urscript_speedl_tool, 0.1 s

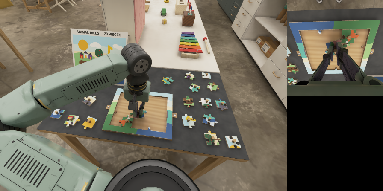R -21 457 315, 0 100 0, -98 0 18, 8. Base. Camera 529, 0 75 66, 100 0 0

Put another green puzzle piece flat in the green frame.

speedl(in_tool([0.089, -0.013, 0.037, 0.02, 0.02, 0.85]), a=5)
rq_move(255)
set_base([0.000, 0.000, 0.00])
